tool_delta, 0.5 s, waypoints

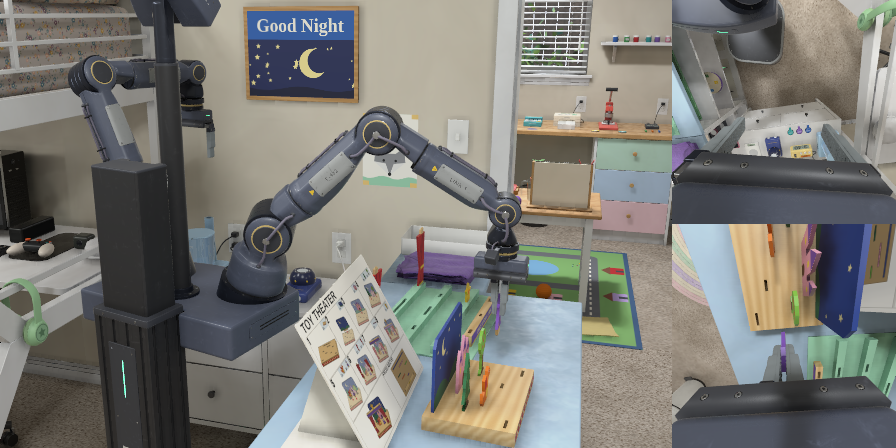R 354 624 1530, 0 100 0, -93 0 37, 5. L -408 379 2126, 0 100 0, -86 0 52, 110. Base. Camera 789, 0 27 96, 100 0 0

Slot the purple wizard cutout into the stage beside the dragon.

R593470541500500504495 L500500500500500500500 B500500500
